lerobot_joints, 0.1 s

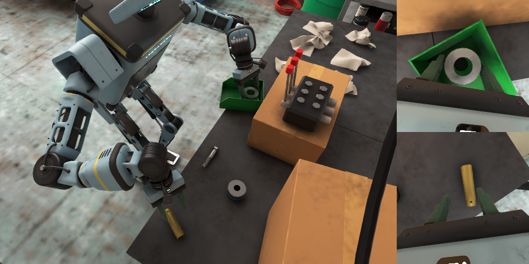R joints 64 65 -24 114 -124 96 55, 511 -444 65, 33 -16 -93, -44 -90 0, 56. L joints 84 42 -55 123 -128 93 45, 509 163 50, 41 -15 -90, -34 -94 0, 73. Torso joints 352. Camera 733 -675 870, -30 53 -80, 87 50 0
{"right_j1.pos": 63.9, "right_j2.pos": 64.9, "right_j3.pos": -24.1, "right_j4.pos": 113.6, "right_j5.pos": -124.0, "right_j6.pos": 96.3, "right_j7.pos": 55.2, "right_grip.pos": 51, "left_j1.pos": 84.1, "left_j2.pos": 41.8, "left_j3.pos": -55.1, "left_j4.pos": 123.0, "left_j5.pos": -128.3, "left_j6.pos": 93.2, "left_j7.pos": 45.4, "left_grip.pos": 67, "t1.pos": 351.6}

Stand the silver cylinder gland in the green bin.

{"right_j1.pos": 63.8, "right_j2.pos": 65.4, "right_j3.pos": -23.7, "right_j4.pos": 112.1, "right_j5.pos": -124.3, "right_j6.pos": 96.7, "right_j7.pos": 56.6, "right_grip.pos": 51, "left_j1.pos": 84.2, "left_j2.pos": 41.7, "left_j3.pos": -55.2, "left_j4.pos": 123.0, "left_j5.pos": -128.3, "left_j6.pos": 93.5, "left_j7.pos": 45.4, "left_grip.pos": 58, "t1.pos": 351.6}
